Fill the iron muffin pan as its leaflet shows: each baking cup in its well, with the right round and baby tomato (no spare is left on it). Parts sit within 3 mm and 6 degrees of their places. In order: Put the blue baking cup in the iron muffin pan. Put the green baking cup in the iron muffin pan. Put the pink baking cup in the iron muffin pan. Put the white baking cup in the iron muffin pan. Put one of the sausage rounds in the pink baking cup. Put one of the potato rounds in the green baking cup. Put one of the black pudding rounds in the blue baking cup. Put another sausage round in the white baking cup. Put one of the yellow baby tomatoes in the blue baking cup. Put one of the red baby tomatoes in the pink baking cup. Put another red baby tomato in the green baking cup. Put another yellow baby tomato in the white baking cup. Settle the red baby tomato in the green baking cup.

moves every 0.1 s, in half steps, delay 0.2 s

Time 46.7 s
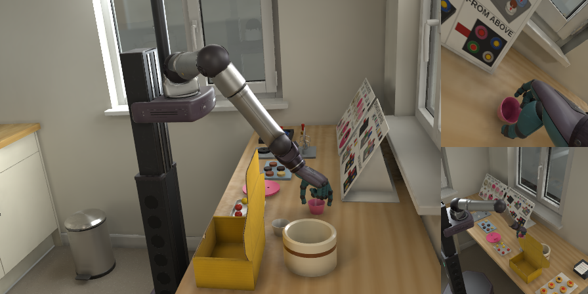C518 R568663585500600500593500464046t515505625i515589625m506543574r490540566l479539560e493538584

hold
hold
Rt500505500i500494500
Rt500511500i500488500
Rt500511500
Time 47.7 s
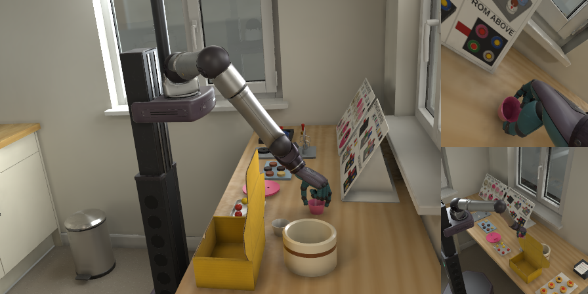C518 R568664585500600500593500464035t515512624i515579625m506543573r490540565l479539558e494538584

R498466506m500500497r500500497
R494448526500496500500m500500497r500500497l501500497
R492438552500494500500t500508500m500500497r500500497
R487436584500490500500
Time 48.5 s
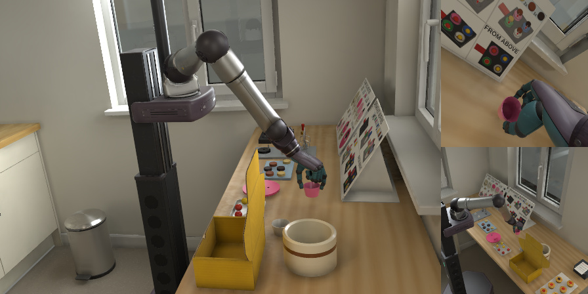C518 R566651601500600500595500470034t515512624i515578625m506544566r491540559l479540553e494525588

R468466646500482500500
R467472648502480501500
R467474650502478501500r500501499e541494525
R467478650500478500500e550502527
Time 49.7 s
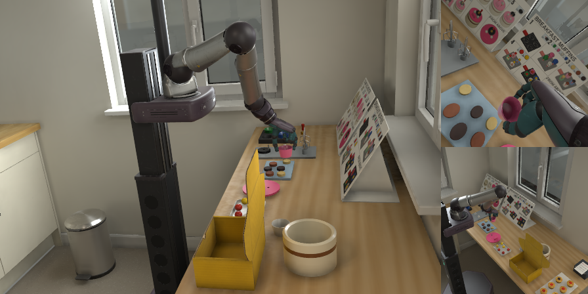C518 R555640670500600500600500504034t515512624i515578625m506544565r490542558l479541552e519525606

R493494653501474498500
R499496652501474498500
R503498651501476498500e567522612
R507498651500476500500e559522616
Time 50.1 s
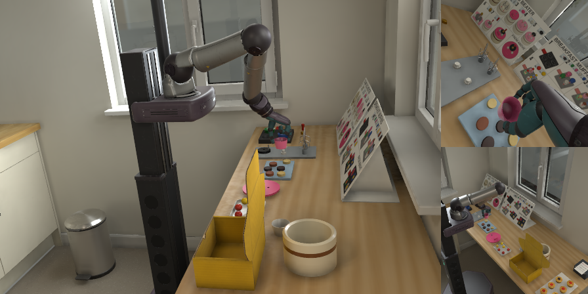C518 R554640694500600500598500518034t515512624i515578625m506544565r490542558l479541552e532529620

R510498651500476500500e550522614
R515500652500476500500e543520616
R519502650502476501500e535520617
R523502648503476500500e527520614
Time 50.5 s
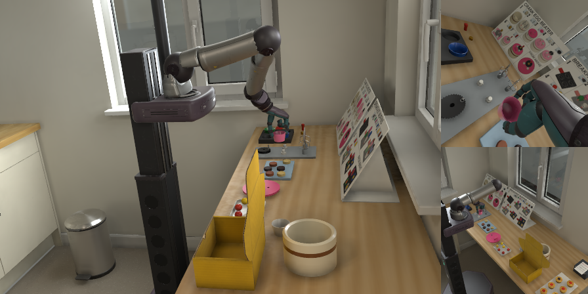C518 R556640720500600500595500532034t515512624i515578625m506544565r490542558l479541552e541532639

R526504648503476500500e521524611
R526506648501478498500e516526615
R528508648501478498500e510530616
R531508647501480498500e504530613
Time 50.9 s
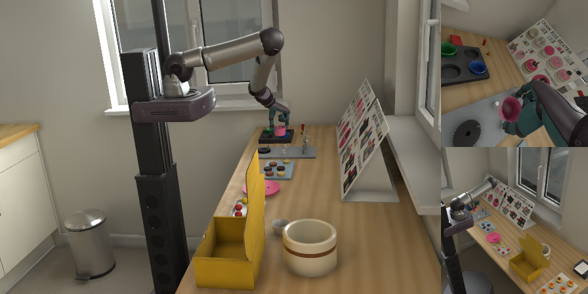C518 R560641741500600500591500542034t515512624i515578625m506544565r490542558l479541552e545535656

R532512646501480498500e499536614
R534512644501480498500e493538612
R534516644500480500500e486544617
R532520643501482498500e480552615
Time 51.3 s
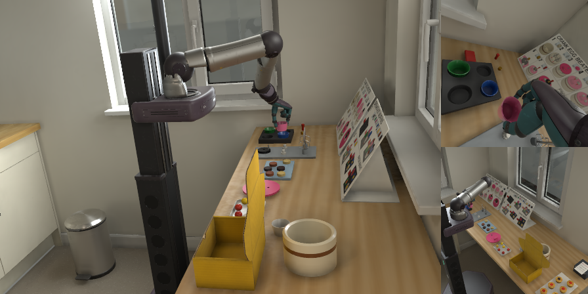C518 R566644766500600500585500553034t515512624i515578625m506544565r490542558l479541552e545540674

R532524640503484500500e474560613
R528528629501486498500e469564606
R523530613501488498500
R515528591501490498500
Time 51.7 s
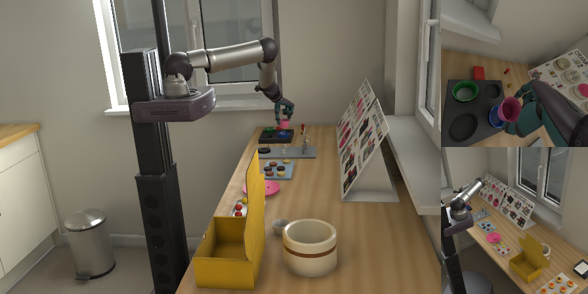C518 R571647786499600500580501560034t515512624i515578625m506544565r490542558l479541552e542548692

R509526566
R505518539
Rt501508499
R499502507
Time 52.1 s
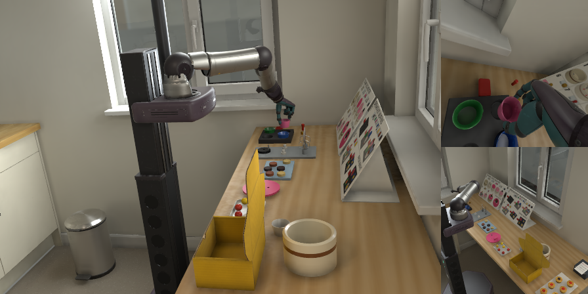C518 R573652799500600500578500563034t515512624i515578625m506544565r490542558l479541552e537556702

hold
hold
hold
R498522499
R500544500
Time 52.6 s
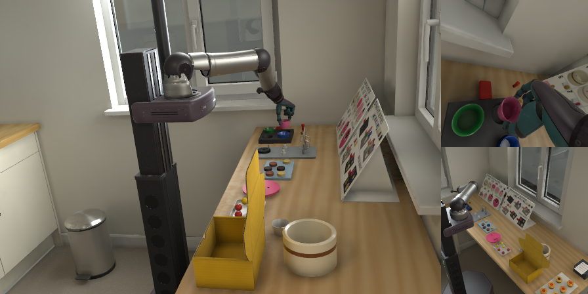C518 R573652799500600500578500563034t516512624i515578625m506544565r490542558l479541552e537557703

R500560500
R498558499
R498538499
R497520498
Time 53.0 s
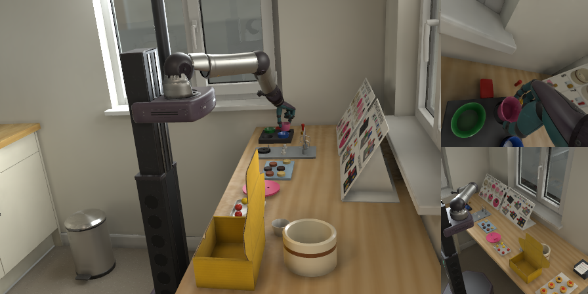C518 R574659800500600500578500563034t516512624i515578625m506544565r490542558l479541552e535563706

hold
hold
hold
hold
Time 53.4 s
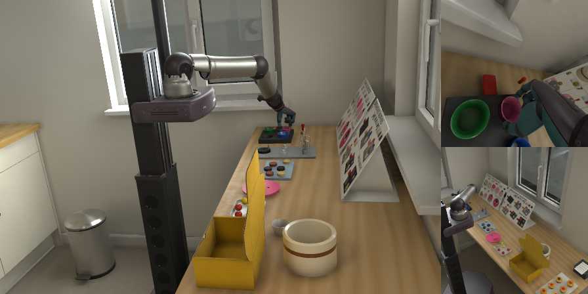C518 R574663800500600500578500563034t516512624i515578625m506544565r490542558l479541552e534565706

Rt500504500i500496500
Rt499500500i500499500
Rt500498500i500502500
Rt500496500i500504500
Rt500492500i500509500m500500502r500500502l500500502
Rt500494500m500499505r500498503l500498503
Rt500498500m500500506r500497504l500499505
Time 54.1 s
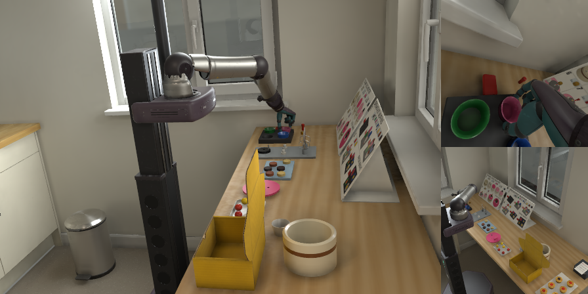C518 R574663800500600500578500563040t515509624i515582625m506544565r490542558l479541552e534565706

Ri500501500m500500506r500498503
R498486499m500500504r500500502l501500504
R497466498m500500503r500500502l500500502
R496438486500502500500r500500502
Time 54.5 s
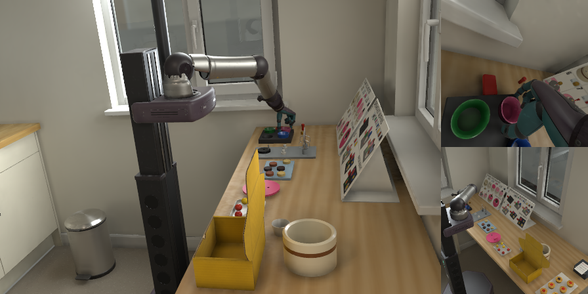C518 R574663800500600500578500563046t515505624i515588625m506544572r490539562l478540557e534564706

R492414468497508500500m500500501r500500502l500500501
R490398441497512500500
R486394418494516501500r500501501e533404429
R484400395494518501500r500501501
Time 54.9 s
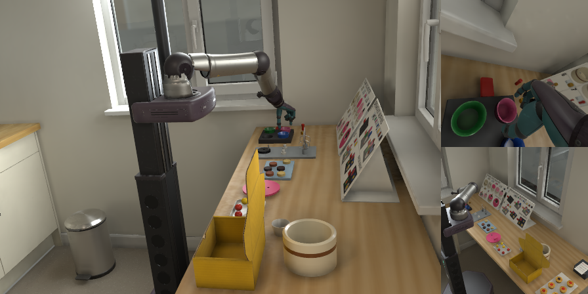C518 R573653797500600500579500562046t515505624i515588625m506544574r490539565l478539559e538555702

R481410380493520502500
R478422370492522501500
R476432363492522501500e512416405
R477442359492524501500
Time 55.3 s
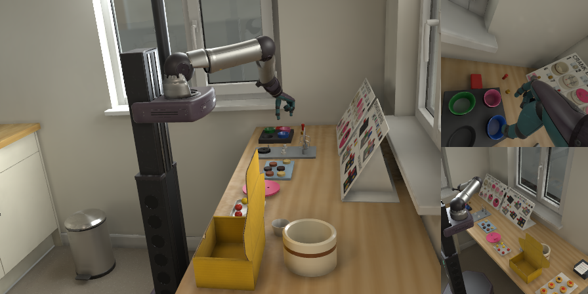C518 R571638782500600497584502554046t515505624i515588625m506544574r490540566l478539560e542539688

R478450355492524501500
R476456353490526503500
R476462350490526503500e488436409
R476468350490528503500e484440411
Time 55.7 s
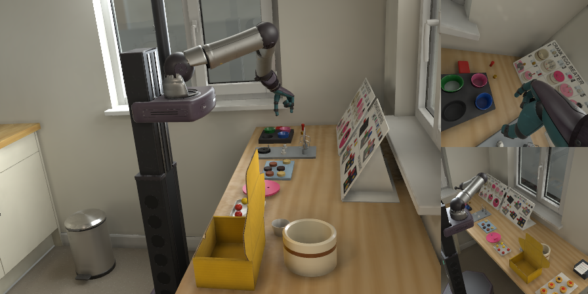C518 R568629760499600494590504542046t515505624i515588625m506544574r490540566l478539560e542527673

R474472349490528503500e480444413
R474476349490528503500e476446414
R475478348490530503500e471448418
R475482348490530503500e467452420
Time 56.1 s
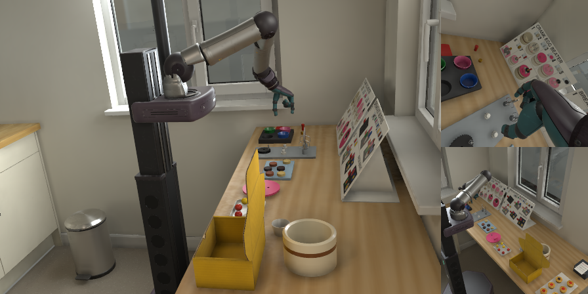C518 R564624734497599489596506527046t515505624i515588625m506544574r490540566l478539560e540517659

R475484348489530501500e463454422
R477488349489530501500e461458423
R477490349489530501500e459460426
R475494348489532501500e456462430
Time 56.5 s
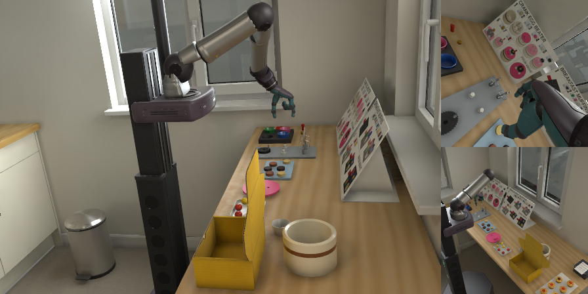C518 R561621711494599485599508511046t515505624i515588625m506544574r490540566l478539560e534510646

R475496348490532503500e452464429
R474498349492532501500e449468432
R476500350492532501500e448470433
R476502350490532500500e449472439
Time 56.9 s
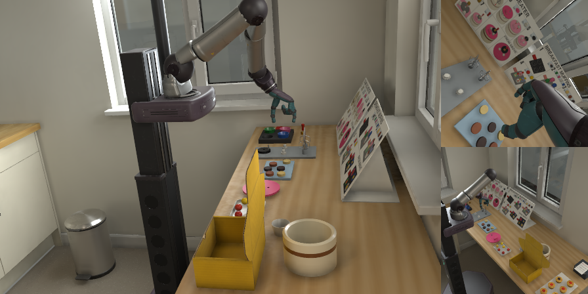C518 R558621690491598482600509496046t515505624i515588625m506544574r490540566l478539560e527504634

R476504350489530501500e448478441
R475506348489530501500e448480441
R475508348489530501500e446484442
R475510348490530503500e448488446
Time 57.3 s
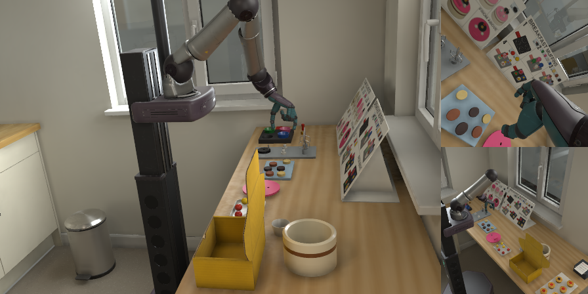C518 R554621664486597478597508477046t515505624i515588625m506544574r490540566l478539560e519500625

R476514350492530501500e450492447
R477516352492530501500e453496450
R476518350490530500500e455502451
R477520349490530500500e458506454
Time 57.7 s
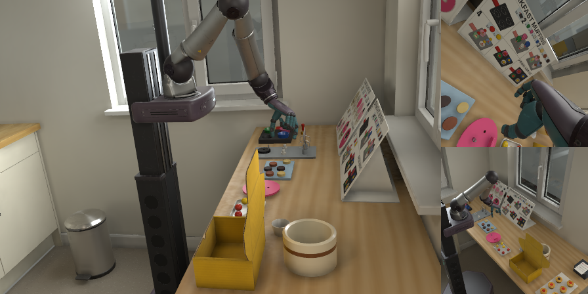C518 R551623644482596476593508463046t515505624i515588625m506544574r490540566l478539560e510499616

R476524350492528501500e460512453
R477528352492528501500e465516454
R477530352492526501500e468522454
R476534353492526501500e472528455
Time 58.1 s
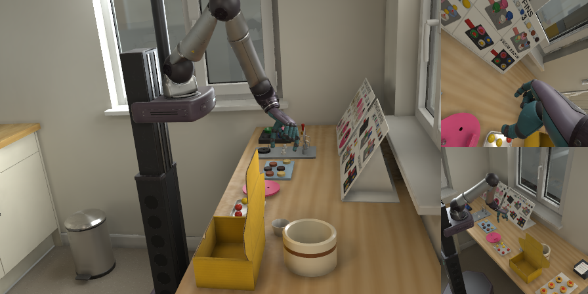C518 R547627617478594475584506447046t515505624i515588625m506544574r490540566l478539560e504500609

R476536353492526501500e474530456
R476542356492524501500e478540454
R478546357492522501500e482546455
R477554362493522499500e485554455
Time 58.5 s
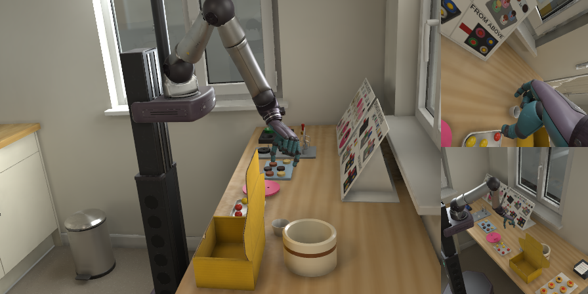C518 R544632597474593475577505436046t515505624i515588625m506544574r490540566l478539560e500504602

R477560365493522499500e489562456
R480564374493518499500e494570457
R481566388493516499500
R484562411494512501500
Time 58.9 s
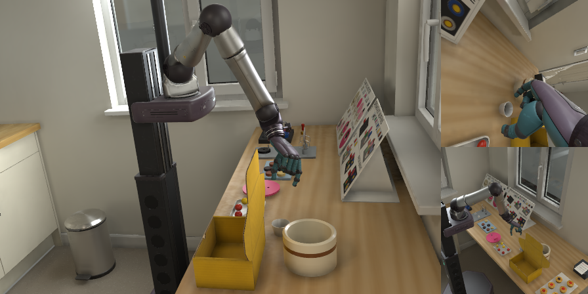C518 R541642573470592475568502427046t515505624i515588625m506544574r490540566l478539560e497513595

R488556434496510499500
R491542457
hold
hold
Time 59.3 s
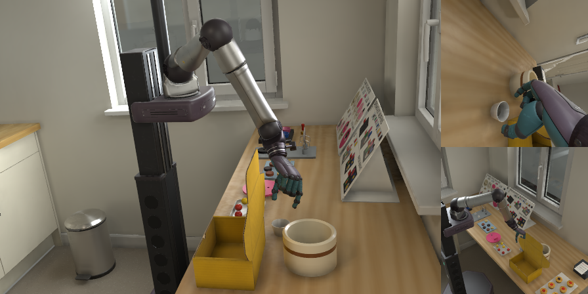C518 R539650561468591475564501423046t515505624i515588625m506544574r490540566l478539560e498522590

hold
hold
hold
hold
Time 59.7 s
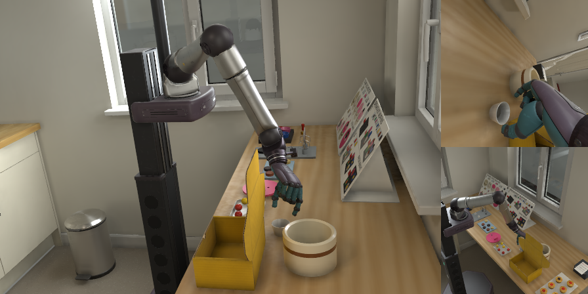C518 R539652559469591474563500422046t515505624i515588625m506544574r490540566l478539560e498524590

hold
R499500504
R501500506
hold
R499498504
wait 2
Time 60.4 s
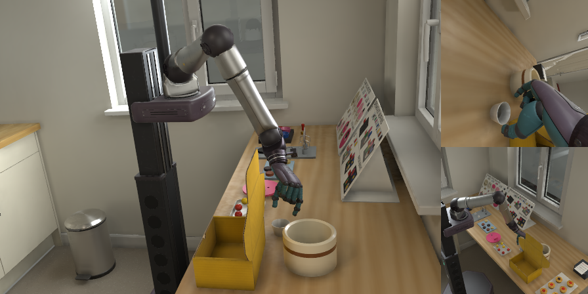C518 R539653560469591474563500422046t515505624i515588625m506544574r490540566l478539560e498524590

hold
R489510491
R480522484
R475542480e489540481
R477554484e491550480
R485554490e494552482
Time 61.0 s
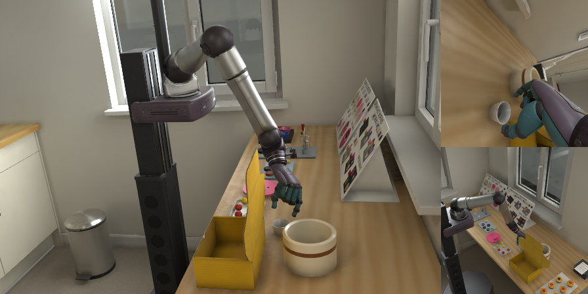C518 R537654558469591474563500422046t515505624i515588625m506544574r490540566l478539560e497526589

R491546495
R496530499
hold
hold
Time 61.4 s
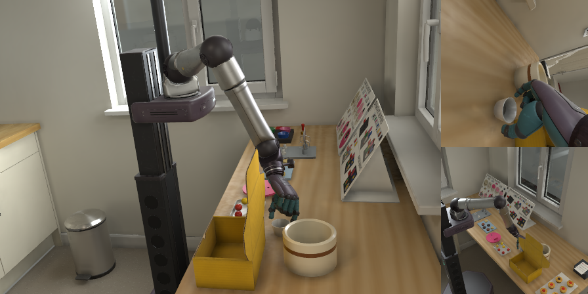C518 R535663557469591475563500422046t515505624i515588625m506544574r490540566l478539560e497533586

hold
hold
Rt500506500i500494500
Rt500502500i500498500
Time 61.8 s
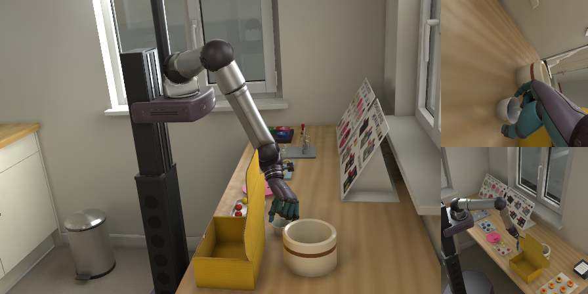C518 R535664557469591474563500422046t515505624i515588625m506544574r490540566l478539560e497534586

Rt500506500i501494500m500500498r500500499l501500499
Ri500495500m500499500r500500501l501500500
Rt500504500i500495500m500500501r500500501
Rt500503500i500495500m500500501
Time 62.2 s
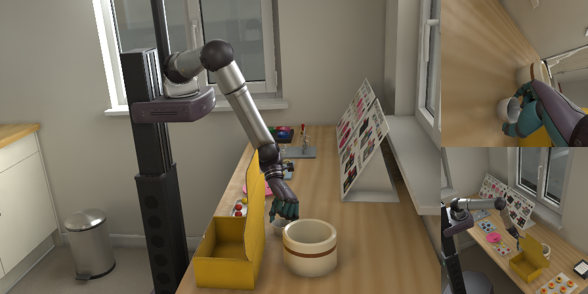C518 R535664557469591474563500422037t515511624i515582625m506544573r490540566l479539559e497534586

Rt500504500i500499500
Rt500502500i500498500r500500499
Rt500506500i500493500m500500497r500500497l500500498
hold
R499496502t501508499i501492499m500500497r500500497l500500497
R499482502i501492499m500500497r500500497
R498464506m500500497r500500497l500500498
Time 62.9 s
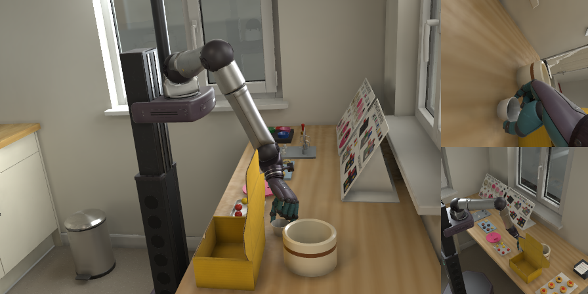C518 R535664557469591474563500422033t515513624i515579626m506544571r490540563l479539557e497534586

R500442523500496500500t500508499m500500497r500500497l500500498
R501426547500490500500
R503420579500484500500m500500497r500501498l500501498e496424525
R505420606500480500500e498424529
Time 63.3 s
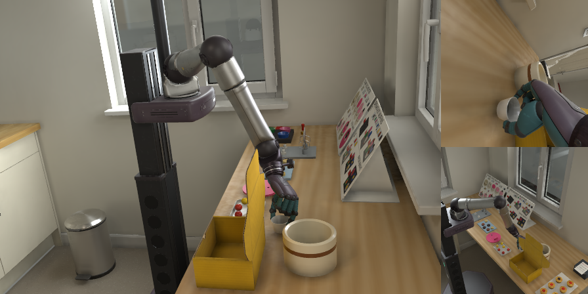C518 R535657559469591474564500424033t515513624i515579626m506544568r490540560l479540555e496527588

R503426628500478500500e505432532
R505434639500476500500t500508500m500501499r499501499l500501499e514442534
R504444646500474500500e523454536
R504454649500472500500e530466536
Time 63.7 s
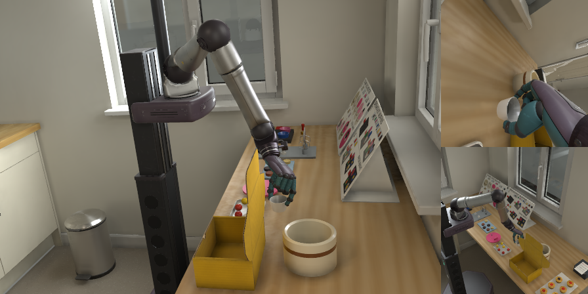C518 R536647574472591471572500430033t515513624i515579626m506544565r490541559l478541553e496516592

R505460652502470501500e539476541
R503466653502468501500e544484540
R503470653499468502500e553492539
R505474655500466500500e560502543
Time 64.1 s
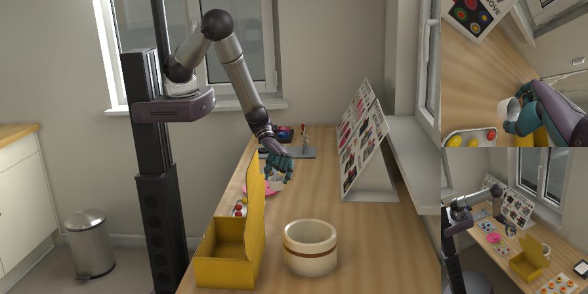C518 R537639597477591467581500442034t515513625i515579626m506545565r490541558l478541553e502511598

R504478656500466500500e567508548
R504480656500464500500e572514554
R504482656500464500500e577520561
R502484655500464500500e579524568
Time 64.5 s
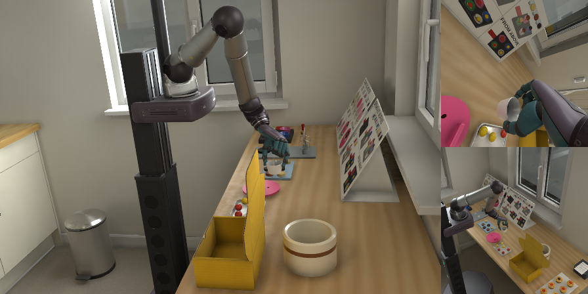C518 R539635621483591463591500457034t515513625i515579626m506545565r490541558l478541553e512512605

R502488655502464501500e580528576
R502490655502464501500e578530585
R502492655500462500500e577532592
R502494655500462500500e572534598
